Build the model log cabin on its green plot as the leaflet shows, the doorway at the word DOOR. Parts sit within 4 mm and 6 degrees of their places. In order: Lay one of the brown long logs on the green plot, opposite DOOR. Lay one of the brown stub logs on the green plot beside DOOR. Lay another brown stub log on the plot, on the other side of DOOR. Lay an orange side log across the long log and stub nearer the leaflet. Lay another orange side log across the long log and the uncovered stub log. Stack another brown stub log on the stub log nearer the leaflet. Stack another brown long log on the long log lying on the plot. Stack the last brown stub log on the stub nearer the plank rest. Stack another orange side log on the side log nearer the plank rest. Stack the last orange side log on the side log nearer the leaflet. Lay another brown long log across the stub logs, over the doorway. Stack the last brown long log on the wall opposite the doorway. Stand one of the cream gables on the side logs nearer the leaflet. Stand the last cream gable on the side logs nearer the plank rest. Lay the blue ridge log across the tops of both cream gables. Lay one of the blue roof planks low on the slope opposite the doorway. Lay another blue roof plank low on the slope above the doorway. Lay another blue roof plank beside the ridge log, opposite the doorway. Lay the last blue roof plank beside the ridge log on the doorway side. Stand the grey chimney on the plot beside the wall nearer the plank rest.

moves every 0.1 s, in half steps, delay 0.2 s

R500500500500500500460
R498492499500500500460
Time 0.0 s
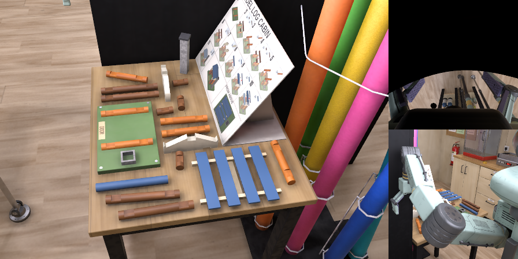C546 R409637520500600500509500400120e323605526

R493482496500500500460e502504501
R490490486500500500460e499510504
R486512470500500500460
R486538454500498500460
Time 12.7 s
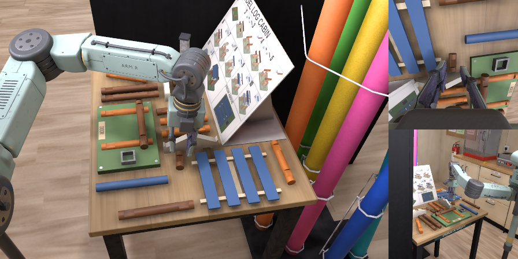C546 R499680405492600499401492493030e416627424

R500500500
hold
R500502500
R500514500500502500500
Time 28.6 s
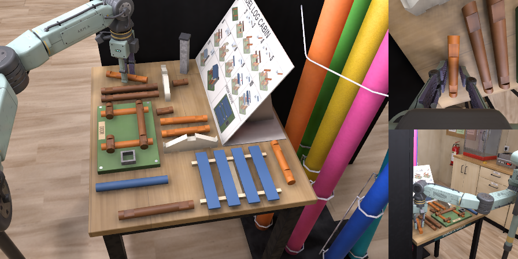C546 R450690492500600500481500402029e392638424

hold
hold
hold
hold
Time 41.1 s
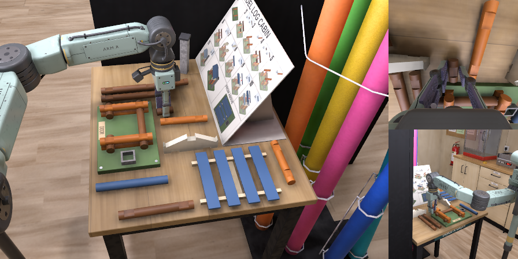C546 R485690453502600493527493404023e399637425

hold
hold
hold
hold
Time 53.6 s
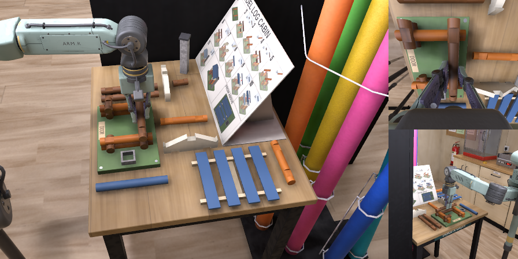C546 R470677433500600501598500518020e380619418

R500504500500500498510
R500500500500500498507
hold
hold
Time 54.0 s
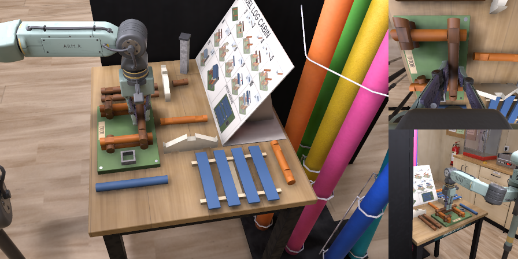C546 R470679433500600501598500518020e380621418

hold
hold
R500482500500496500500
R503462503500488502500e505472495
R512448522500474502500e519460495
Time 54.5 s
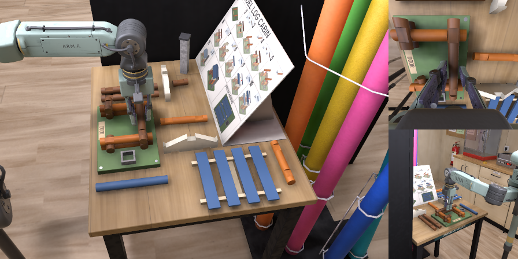C546 R470679433501600501598499518027e380621418

R520446540500460500500
R529458559502448500500
R536478571504442501500
R539494575504438501500
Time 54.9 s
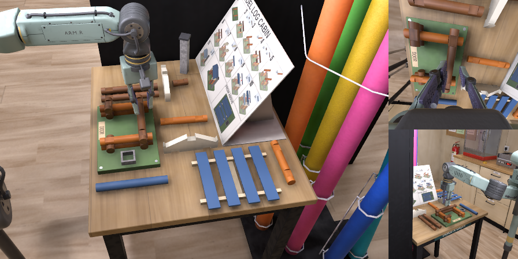C546 R472669437500600501593499536027e384614417

R538504571504438499500e556494509
R536510569504438499500e556498509
R536512569504438499500e557500506
R536516569506438499500
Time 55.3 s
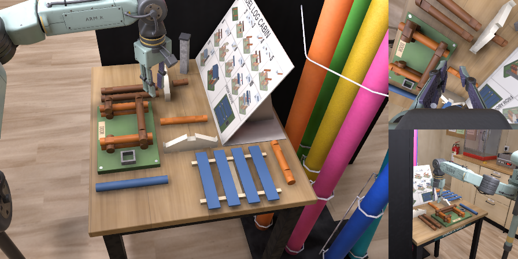C546 R480667452499600503569499572027e396612419

R535520567506438499500
R536524569505438497500
R539528573505438497500
R537538573505440497500
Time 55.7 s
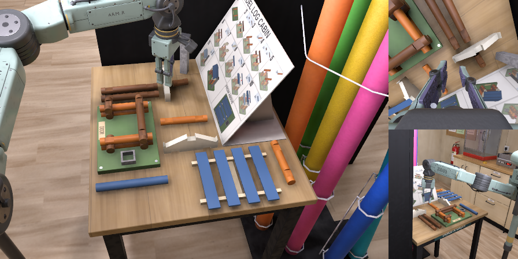C546 R486669465498600504535497593027e409614421

R533546568506446499500
R522548548506460499500
R513542528506472499500e531520500
R503524514504486499500e510506500
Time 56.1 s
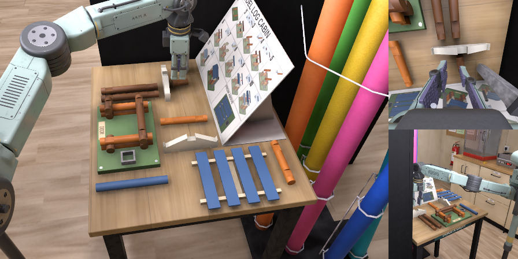C546 R494675480498600505491495599027e426621422

R501510504
hold
hold
hold
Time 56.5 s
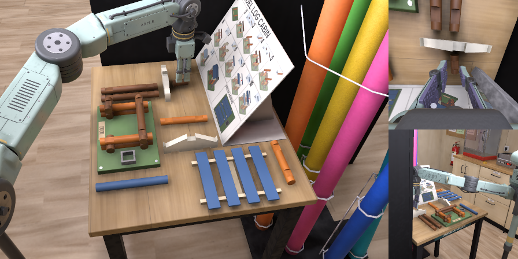C546 R496682485497600507474492596027e430624421

hold
R499512502500498500500
R497522505500498498500
R497522505500498498500
R499516504
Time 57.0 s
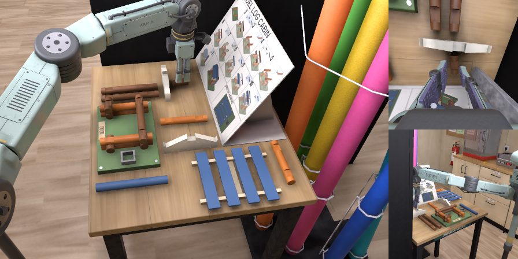C546 R496683485497600508474492596027e429624422

R500518502
R500524500
R500518500
hold
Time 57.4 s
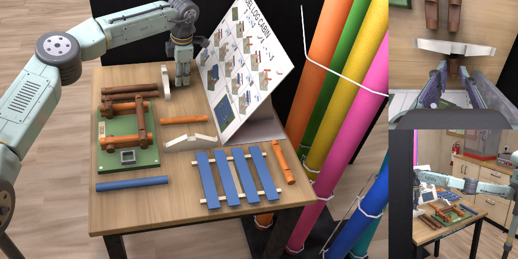C546 R496687486498600507473492596027e429627422

hold
R500500500500500500473
hold
hold
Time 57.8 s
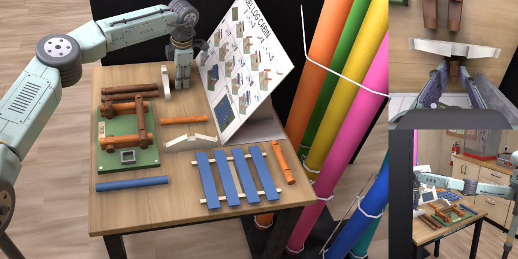C546 R496690486498600507473493596027e429628422

hold
hold
hold
hold
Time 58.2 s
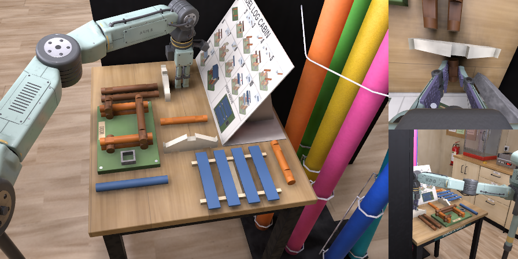C546 R496690486498600507473493596021e429628422

hold
hold
Re499510502
Re495524503
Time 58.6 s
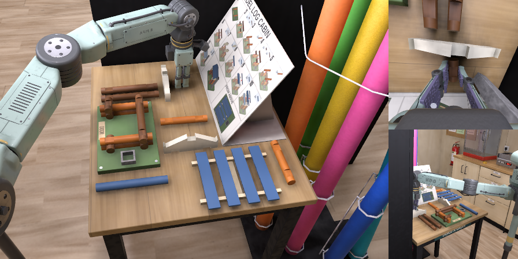C546 R496690486498600507473493596020e429628422

R500500500e497534505
Re497536503
Re500534502
R500498500e502532501
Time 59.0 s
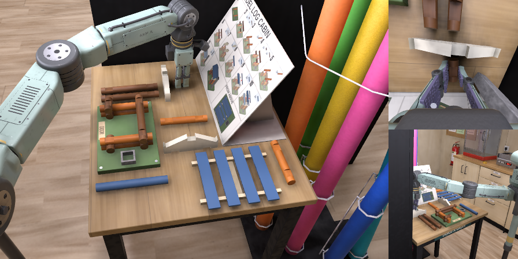C546 R496690486498600507473493596020e428632423

R500482498e502510500
R501458498
R502428493500506500500
R502404491500514500500
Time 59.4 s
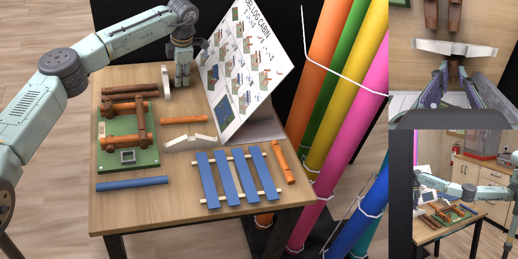C546 R496688486498600507473493596020e428637424

R496396483499526502500
R489398472497536503500
R476422454496542501500e451462502
R462456439498544500500
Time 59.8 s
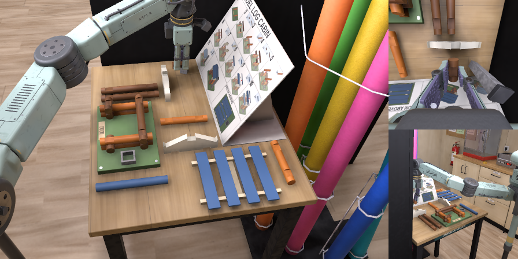C546 R495667483499600507487493599020e429629422

R450488424497550503500
R443512413495556503500
R438522408494560501500e396528503
R438524408494560501500e404526497
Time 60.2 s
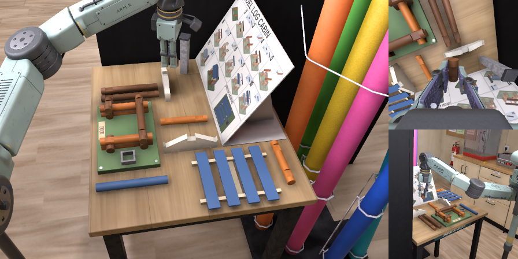C546 R488658472500600507516493598020e414625424

R437524406494562501500e409530492
R439524406494562501500e417532488
R440524408494562501500
R437524406496560501500
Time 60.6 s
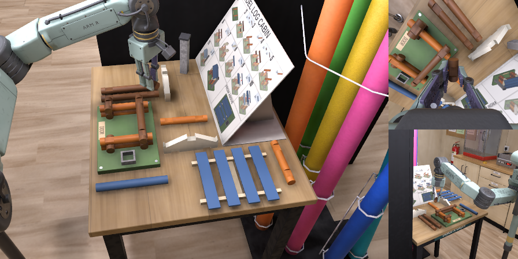C546 R474663450502600505562495579020e393631423

R437522406496556501500
R438524408496552501500e432536476
R441524412496548499500e438532474
R446526415496542499500e441524469
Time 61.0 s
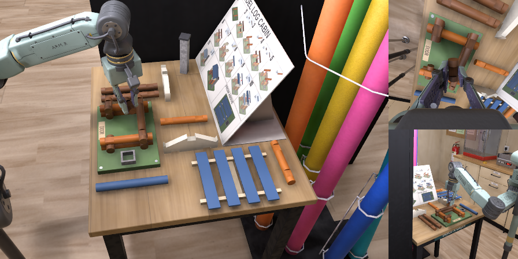C546 R462667433503600503587496550020e377639419

R459528434496530501500e460536479
R476528463498518500500e485550489
R489522482e499544496
R499506494498502500500e500516500
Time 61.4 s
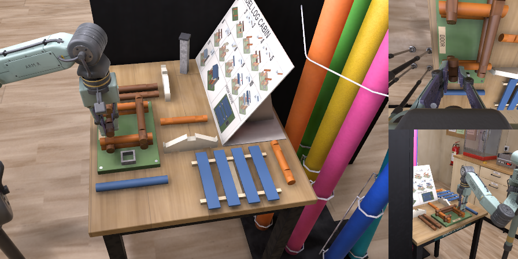C546 R451673415504600501598496521020e365645414

hold
hold
R500510500
R500518498499500502500
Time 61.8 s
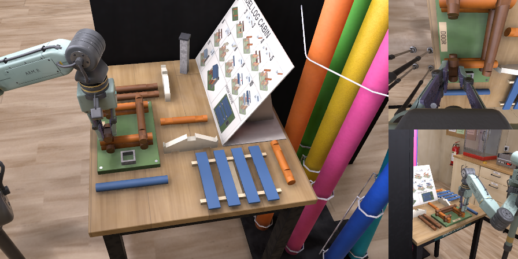C546 R450675414504600501598496519020e365650413

R501520498e506518500
R502516500e506526500
R500510500
R500506500502500500510
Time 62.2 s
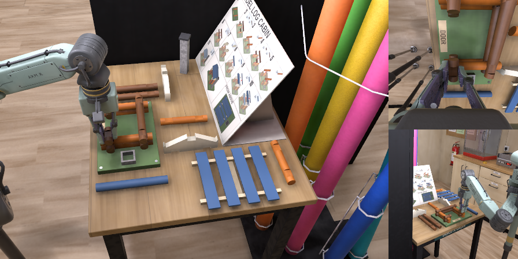C546 R450678413503600500598497519020e366652413

R500504500502500500504
hold
hold
hold
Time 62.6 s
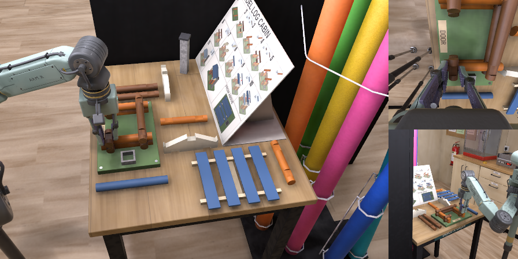C546 R450679413502600501598498519025e366654413

hold
R504486501e499474502
R512470499500500498500e497444505
R538464497e516414515
R568470493500500498505e538400521
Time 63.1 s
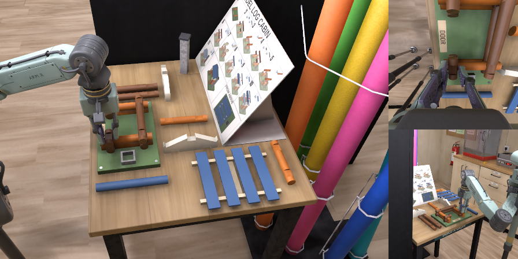C546 R451677414502600501598498519025e366652414

R593482493500500498500e562394524
R603492493e583426527
R607498492501500496500e596464528
R609502491
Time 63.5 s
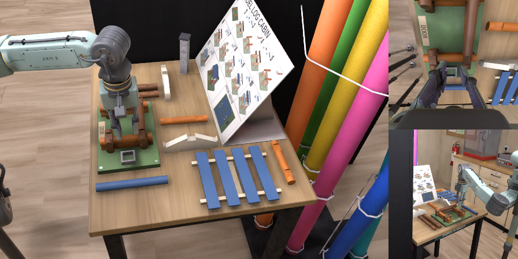C546 R466672412503600500598497519030e374632418

R610506493501500496500
R607508492501500496500
R609508491501500496500e599496508
R609508491501500496500e601496501
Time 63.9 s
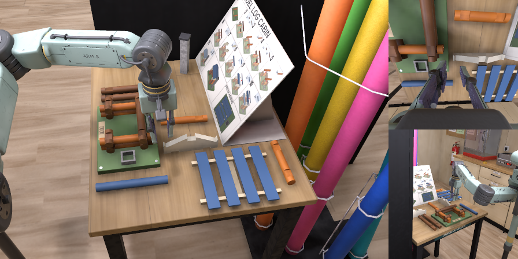C546 R489672411505600501598495518030e395627423

R609508491501500496500e598498496
R609508491501500496500e597500490
R607508492501500496500
R610508493501500496500
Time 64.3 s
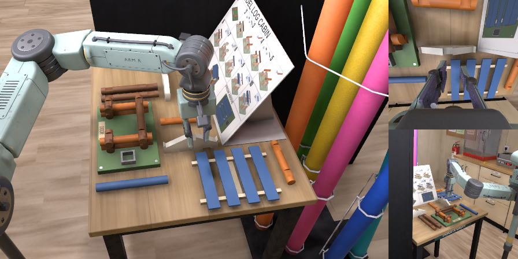C546 R512674409507600501598493519030e417626424

R612510493501500496500
R609510491501500496500e597506467
R607512492503500495500e589500461
R607512492e596510453
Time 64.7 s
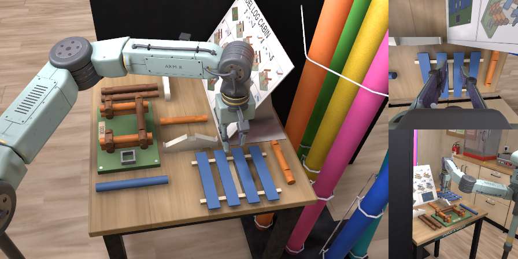C546 R535675408509600501598491519030e439627420

R603518493501500496500e593526450
R595524493501500496500e584522448
R573528496
R547526499
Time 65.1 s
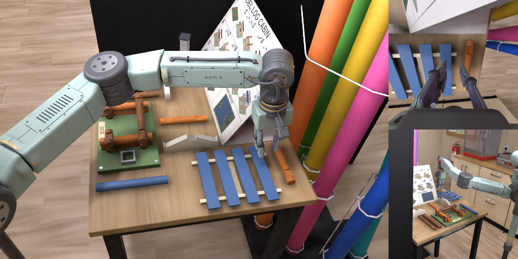C546 R558678406511599501598489519030e459629410

R521518501
hold
R500502500
hold
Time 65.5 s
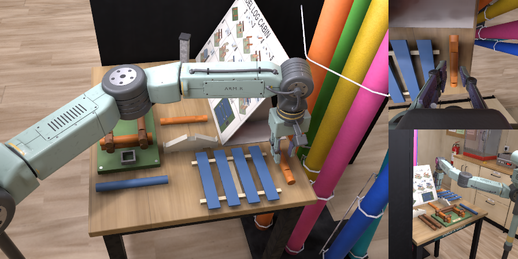C546 R566682406511599502598488519030e470632402

R500504500
R502520501
R507536504502498500500
R507540502
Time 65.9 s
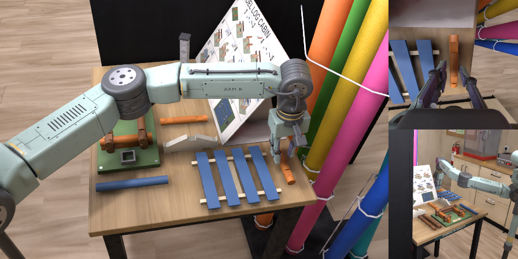C546 R566683406512599502598488518030e469633403

R504532501
R502516501
hold
R500500500
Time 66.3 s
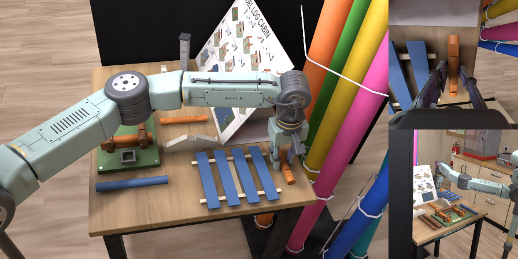C546 R568690406512599503597488519030e470637402

hold
R500500500500500500470
hold
hold
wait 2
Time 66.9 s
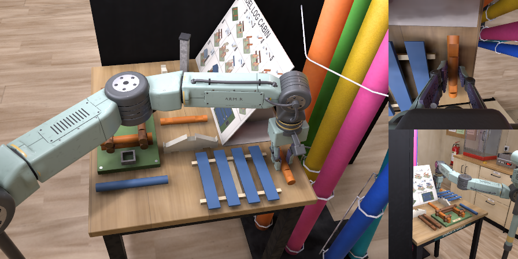C546 R568690406512599503597488519021e470637402

hold
hold
hold
R498496500
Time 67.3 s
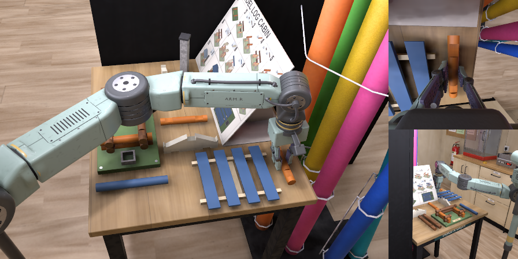C546 R568690406512599503597488519020e470637402

R494480500500504500500
R483462498500508500500e484476512
R453452493500518500500e457472533
R419454491499528502500e426474551
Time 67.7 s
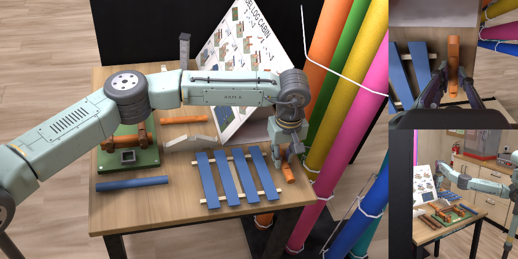C546 R567688406512599503598488517020e470636403

R399466490499536504500
R389480486499542504500
R387488485499544504500
R383490486499548504500e403502543
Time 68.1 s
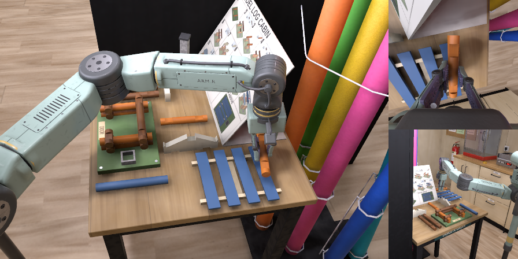C546 R550679404512599501599488496020e456631412

R384490488499552504500e405498534
R384490488499554504500e406502528
R384490490497554505500e405512524
R386490491497554503500e407518517
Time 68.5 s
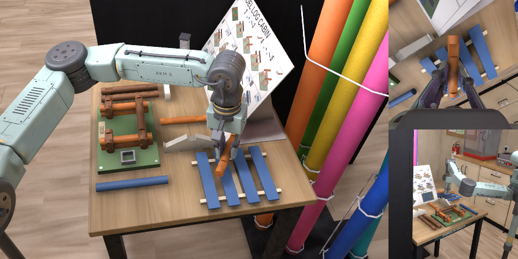C546 R525677401510599498592490461020e435631421

R384490496497554503500e404520512
R383490502499554502500e399518507
R385488510498552500500e392498498
R387490518496550501500e386488489
